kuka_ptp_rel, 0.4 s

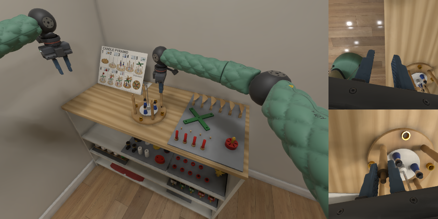R joints 86 4 -89 66 85 -89 -30, 887 188 157, 0 0 -100, -100 -3 0, 17. L joints 87 76 -74 97 90 -102 -97, 715 629 321, 0 0 -100, 88 -47 0, 31. Torso joints 677. Base. Head 11 40. Camera 148 24 645, 75 15 -65, 19 -98 0

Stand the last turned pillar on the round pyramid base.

R: PTP_REL {A1 -0.83, A2 -0.10, A3 -0.22, A4 -0.36, A5 -0.63, A6 0.62, A7 -0.23}
R: GRIP(0.4)
